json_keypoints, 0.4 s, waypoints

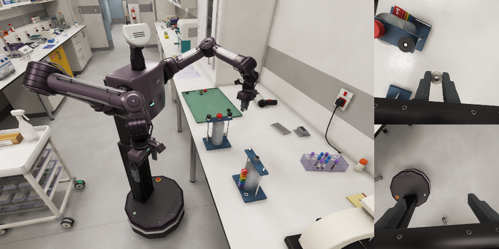R 325 -377 314, 0 0 -100, 0 -100 0, 110. L 581 280 281, -1 0 -100, 58 82 0, 19. Base. Camera 692 -774 901, -34 73 -59, 91 42 -1
{"right": {"points": [325.2, -377.1, 434.1, 324.8, -312.2, 314.1, 324.8, -442.2, 314.1]}, "left": {"points": [581.9, 279.9, 401.4, 592.4, 296.1, 281.3, 569.9, 264.4, 281.4]}, "base": [0.0, 0.0, 0.000]}

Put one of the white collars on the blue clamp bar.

{"right": {"points": [325.0, -379.7, 433.3, 324.5, -314.7, 313.3, 324.6, -444.7, 313.3]}, "left": {"points": [581.6, 277.4, 402.6, 590.8, 291.8, 282.6, 571.2, 264.2, 282.6]}, "base": [60.4, -84.1, -0.216]}
